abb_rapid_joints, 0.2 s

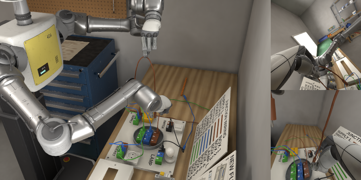R joints 60 36 -51 95 86 -60 7, 648 9 210, -29 24 -93, 53 84 5, 17, tips 15 28 135, 17 74 136, 7 48 80, -11 43 71. L joints 69 44 -30 112 94 -69 0, 606 11 481, 7 -34 -94, -21 92 -34, 0, tips 19 -46 124, 19 -58 124, 7 -48 67, -11 -46 60. Torso joints 801. Base. Camera 912 -895 966, -30 77 -56, 94 35 -3
T_ROB_R: MoveAbsJ [59.6,36.3,-51.5,94.6,86.2,-59.6,7.4], vmax, fine, tool0;
T_ROB_R: g_MoveTo 16.6;
T_ROB_R: Set_thumb [14.8,28.2,134.5];
T_ROB_R: Set_index [16.6,74.3,135.7];
T_ROB_R: Set_middle [7.1,47.5,80.4];
T_ROB_R: Set_ring [-10.9,43.3,71.2];
T_ROB_L: MoveAbsJ [68.8,44.5,-29.6,111.8,93.9,-69.0,-0.2], vmax, fine, tool0;
T_ROB_L: g_MoveTo 0.0;
T_ROB_L: Set_thumb [18.7,-45.7,123.5];
T_ROB_L: Set_index [19.2,-57.7,124.5];
T_ROB_L: Set_middle [7.0,-48.4,67.3];
T_ROB_L: Set_ring [-10.7,-46.2,60.4];
Set_torso [801.0];
Set_base [0.0,0.0,0.0];

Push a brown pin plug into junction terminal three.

T_ROB_R: MoveAbsJ [59.0,36.7,-51.2,95.0,86.2,-59.1,6.9], vmax, fine, tool0;
T_ROB_R: g_MoveTo 8.6;
T_ROB_R: Set_thumb [15.8,34.2,134.6];
T_ROB_R: Set_index [16.6,68.4,135.7];
T_ROB_R: Set_middle [7.1,47.5,80.5];
T_ROB_R: Set_ring [-10.9,43.3,71.3];
T_ROB_L: g_MoveTo 0.3;
T_ROB_L: Set_thumb [20.7,-62.3,114.9];
T_ROB_L: Set_index [22.3,-42.3,115.8];
T_ROB_L: Set_ring [-10.6,-45.8,60.4];
